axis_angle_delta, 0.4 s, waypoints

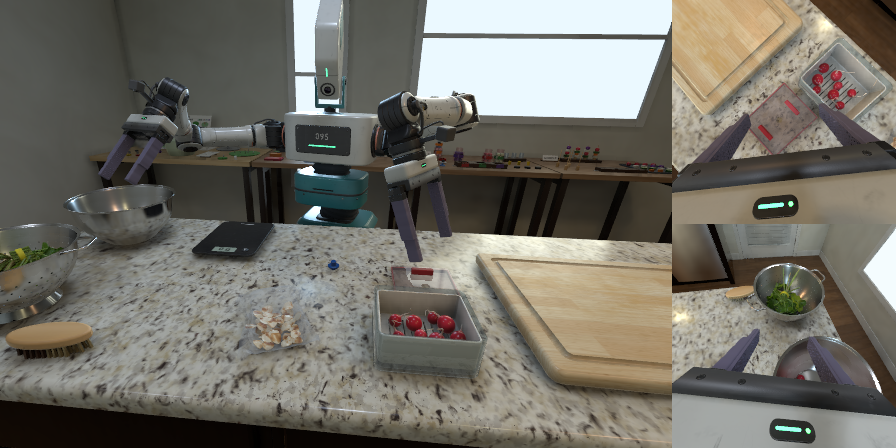R 657 -313 212, 70 -8 -71, -12 -99 0, 89. L 582 404 129, 11 36 -93, 93 -36 -3, 128. Base. Camera 1171 401 391, -88 -29 -38, -33 95 2

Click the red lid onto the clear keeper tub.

right position: 0.1 0.0 0.0
left position: -2.0 0.1 -3.4; rotation: 0.21 -0.05 0.98 27.1
base: 0.0 0.0 0.0
